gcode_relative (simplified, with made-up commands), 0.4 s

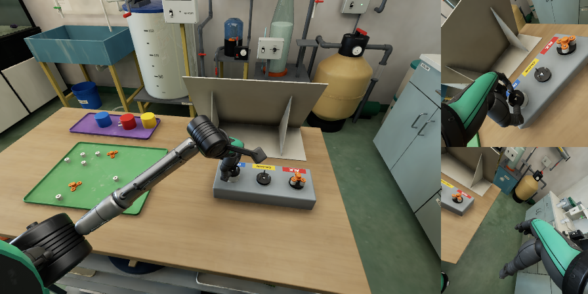R 382 -321 257, -1 0 -100, 100 0 -1, 96, tips 15 -12 123, 21 106 124, 4 106 125, -13 107 122, -28 104 102. L 497 120 82, 0 1 -100, -99 16 1, 22, tips 16 -21 107, 17 -71 108, 6 -45 63, -10 -43 56, -22 -42 51. Base. Head 17 39. Camera 104 25 531, 71 23 -67, 30 -96 -1

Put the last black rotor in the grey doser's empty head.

T2 G91 G1 X0.2 Y-1.9 Z-5.0 A0.3 B0.2 C-0.6 S7.0
